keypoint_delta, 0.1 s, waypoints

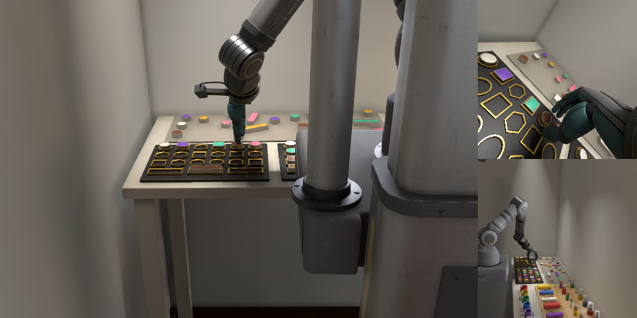R -10 386 962, 0 100 0, 2 0 100, 28, tips 13 19 105, 18 60 105, 4 60 106. Base. Camera 430, -1 42 91, 100 2 0

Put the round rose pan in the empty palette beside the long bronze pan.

R490490530500500496500500504t500498500i500502500m500502500 B500501500
